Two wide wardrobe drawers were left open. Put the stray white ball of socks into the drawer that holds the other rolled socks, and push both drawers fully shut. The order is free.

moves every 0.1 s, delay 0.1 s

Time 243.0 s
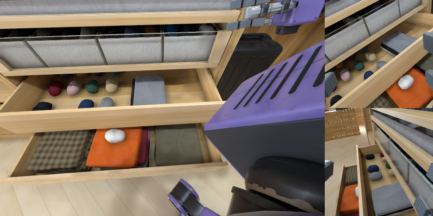C554 R549532349403520510517534593128e635551268 L399540267541535584588507454128e402582168

hold
L503506503499499500500
L507515507496497500500
L513527512493496501500
L518537516491494502500
L521544519490492502500e509510495
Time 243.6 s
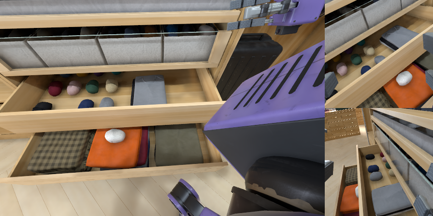C554 R549532349403520511517534593128e635551268 L405551272536543583591504459128e404584166

L522546520490492501500e508511499
L522546520490492501500e506509501
L522546519489492501500e504507505
L522546519489492502500e503507510
L522546520489493502500e503509516
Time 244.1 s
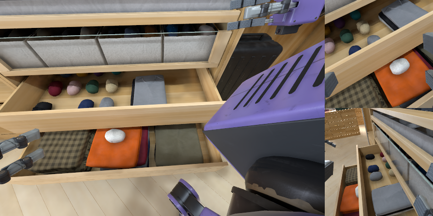C554 R549532349403520511517534593128e635551268 L417576283522560577596500473128e408589168

L523546520489493501500e504512521
L522546520489492501500e506514525
L522546520489492502500e508515528
L522545520489492502500e511516530
L523545520489492501500
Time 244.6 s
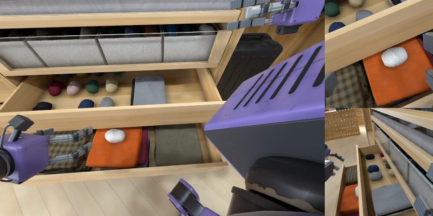C554 R549532349403520511517534593128e635551268 L429601294510575565599498487128e412597181

L523546519489492501500
L522545519489493502500
L521544519489493502500
L518536516491494501500
L513526510494495501500
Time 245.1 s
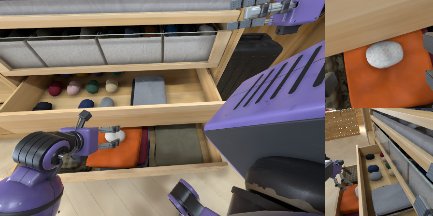C554 R549532349403520511517534593128e635551268 L440625304500587550600500501128e421605198

L507514506
L503505502499499500500
hold
hold
L500501500
L500508504
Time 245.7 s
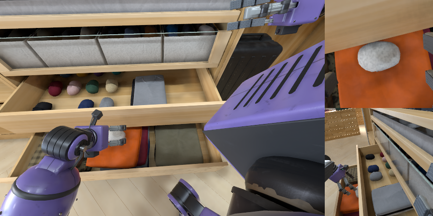C554 R549532349403520511517534593128e635551268 L442628306498588548600500504128e423606201

L500516507
L500523509
L499526509
L499525506
L500522504
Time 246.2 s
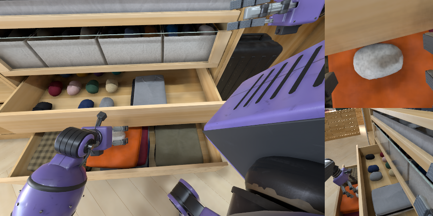C554 R549532349403520511517534593128e635551268 L442639310498588547600500504128e426608201

L501519502
L500515501500500500460
L500509501500500500460
L500504501500500500460
L500501500
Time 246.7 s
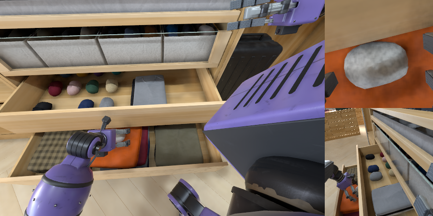C554 R549532349403520511517534593128e635551268 L442647311498588547600500504126e427610201

L500500500500500500460
L500499500500500500460
L500500500500500500460
L500500500500500500490
L500500500500500500490
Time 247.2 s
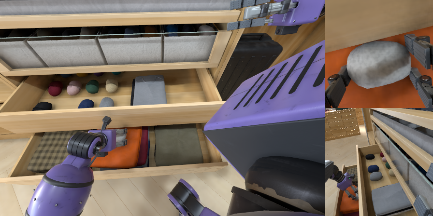C554 R549532349403520511517534593128e635551268 L442647311498588547600500504088e427610200

L500500500500500500490
L499500500500500500490
L499500500500500500490
L500501500500500500490
L500501500500500500490
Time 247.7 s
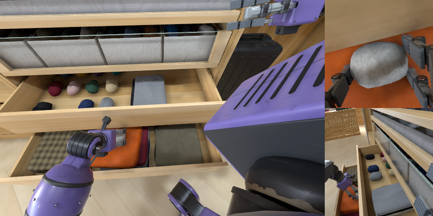C554 R549532349403520510517534593128e635551268 L442647311498588547600500504078e427610200

L500501500500500500490
L500501500500500500490
L500501500500500500490
L500501500500500500490
L500501500500500500490
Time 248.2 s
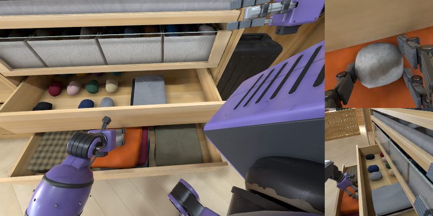C554 R549532349403520511517534593128e635551268 L442647311498588548600500504066e427610200

L500501500500500500490
L500501500500501500490
L499497496500499500490
L499491488500497500490
L496483484501495501490
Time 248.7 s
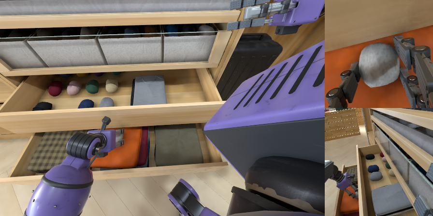C554 R549532349403520510517534593128e635551268 L442646309498588548600500505057e427610198

L491477483502493501490
L483471486502492501490
L475463492502490500490
L471459495501489500490
L469457495501489501490e489491508
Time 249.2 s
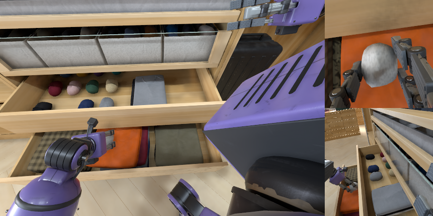C554 R549532349403520510517534593128e635551268 L433630302489586550598500520051e423607195

L468457496502489501490e479484507
L468457496502489501500e469474506
L467457495502489501500e465467504
L468456495502489501500e464462502
L468457496502489501500e467461503
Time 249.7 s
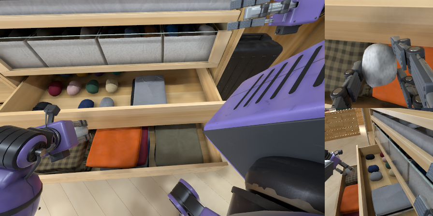C554 R549532349403520510517534593128e635551268 L416607299478584549592501540050e407593197

L468458498502489501500e470460504
L468464507501488500500e473459511
L467471521500487499500e481464524
L470482534499488498500e488468535
L474492542498489498500e495473541
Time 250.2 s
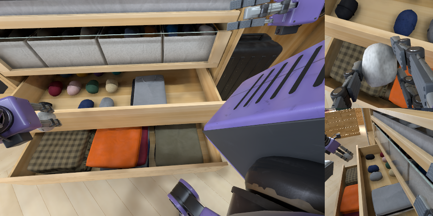C554 R549532349403520511517534593128e635551268 L398588304467583544580500560050e395572207

L476498546498490498500e503481546
L477499548498491498500
L478502548498491498500
L479504548498491498500
L482515541499492499500
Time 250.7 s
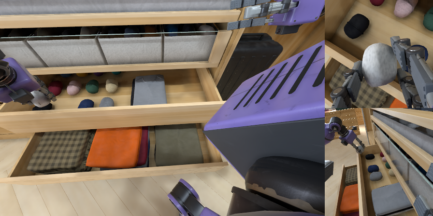C554 R549532349403520511517534593128e635551268 L385587329464588532567500574050e400562233

L486531530500495500500
L489544520500497500500
L491550515
L493550513
L494549513
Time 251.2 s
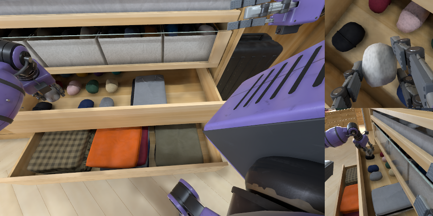C554 R549532349403520511517534593128e635551268 L377606342463589528561500580050e408565243

L495543513
L496535509e508503507
L497528505e505501504
L497523503501501501540
L499517502500501500540
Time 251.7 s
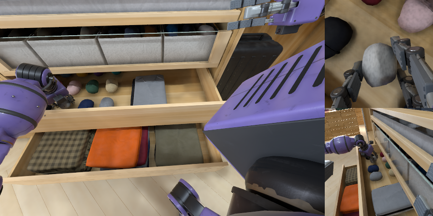C554 R549532349403520511517534593128e635551268 L374625348463588528561500579050e413568247

L500508501500501500540
L501500500500501500540
L501501499500500500540
L500500500500500500540
L501500500500500500529
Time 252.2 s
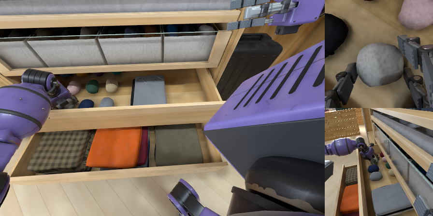C554 R549532349403520511517534593128e635551268 L374628348463588529561500579089e413568248

L500500500
L500501500
hold
hold
L500498500
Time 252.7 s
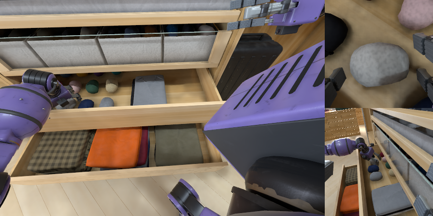C554 R549532349403520511517534593128e635551268 L374628348463588529561500579109e413568248

L502489499
L504477496500500500496
L506464491
L507455486500500500483
L508450484
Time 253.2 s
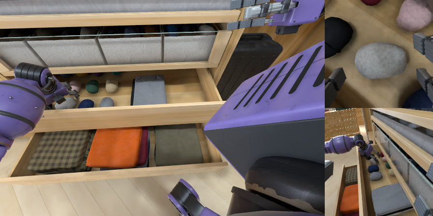C554 R549532349403520510517534593128e635551268 L376616345463588529562500579102e407565242

L510450484500501500482
L513452483501504500500
L516457479501507501479
L520471468501508502500
L523486458502508502482
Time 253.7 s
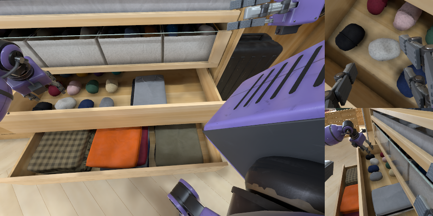C554 R549532349403520510517534593128e635551268 L383591335463586534568500574063e398560230

L525496452502508501500
L525499451501508501482
L525501452501509502500
L525504453501509502480
L523512458501510501500
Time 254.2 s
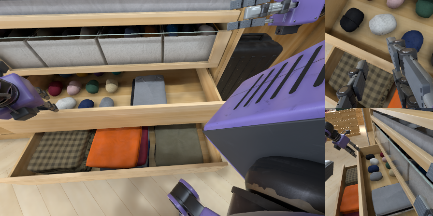C554 R549532349403520510517534593128e635551268 L397588309465583544579500562036e392565205

L521522467500513500481
L517533480498516499500
L512540492497517499485
L508542502497518498500
L506538509498516498500
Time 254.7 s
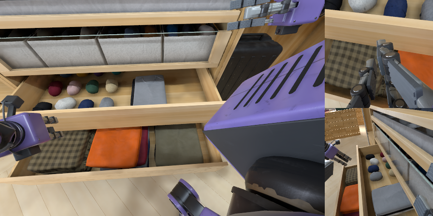C554 R549532349403520510517534593128e635551268 L407604297478584550592501538000e393571188

L503526519499510499500
L501513528499505500500
L499503537
L498500543
L496499550
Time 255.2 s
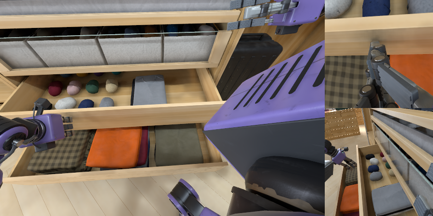C554 R549532349403520511517534593128e635551269 L407613311486585550597500526000e395575202

L496499551
L497499550
L497499549
L497500550
L497500548
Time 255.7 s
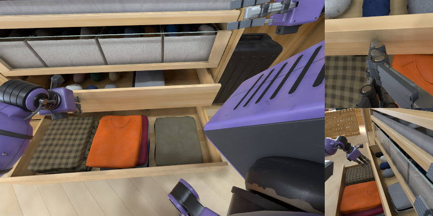C554 R549532349403520511517534593128e635551268 L405613338486585550597500526000e402573227

L497500540
L498500532
L498499522
L499499515
L500500507
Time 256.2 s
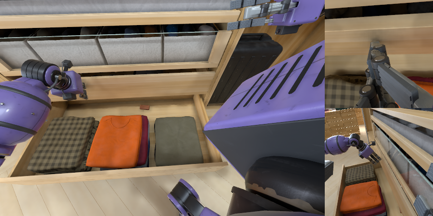C554 R549532349403520511517534593128e635551268 L404613356486585550597500526000e409569242

L500500503
hold
hold
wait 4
L501502493
L502505480
